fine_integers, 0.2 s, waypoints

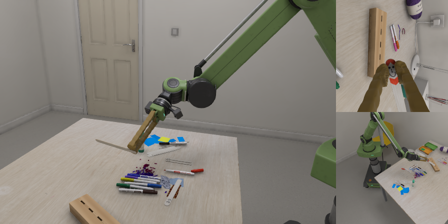R 364 811 914, -35 77 -54, -38 40 83, 11. Camera -260 1085 1278, 79 -50 -34, -52 -85 3
36445,81084,91450,8006,-25284,-14474,1072

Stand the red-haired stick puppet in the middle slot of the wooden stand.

35674,82281,91916,4854,-24793,-14530,952
